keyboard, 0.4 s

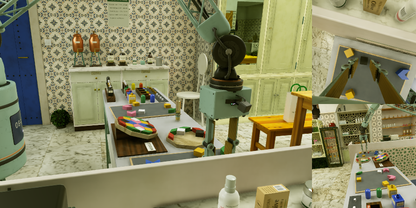R 194 380 675, 0 100 0, -94 0 -35, 49. Camera 1204, 0 27 96, 100 -1 0

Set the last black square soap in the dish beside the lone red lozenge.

> f8 w1
